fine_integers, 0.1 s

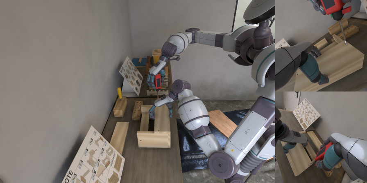R 578 -143 1129, 0 0 -100, 85 52 0, 35, tips 22 29 153, 30 84 155, 6 85 154. L 550 -4 973, 1 2 -100, -100 0 -1, 88, tips 22 -4 153, 30 -112 155, 6 -113 154. Base. Camera 536 945 1704, 14 -86 -49, -99 -11 -9
57789,-14319,112887,15319,27416,-62,3529,2182,2870,15317,3040,8424,15472,600,8455,15445,54995,-360,97333,-22093,22022,57,8835,2168,-365,15335,2961,-11211,15463,568,-11270,15423,0,0,0

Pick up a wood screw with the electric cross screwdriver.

57790,-14320,112728,15320,27415,-68,2036,2626,6876,13912,2952,5677,14551,591,6996,14897,54995,-350,97134,-22102,22002,64,7364,2521,-4766,14832,2891,-8318,15277,599,-9723,15311,-1,-2,-2
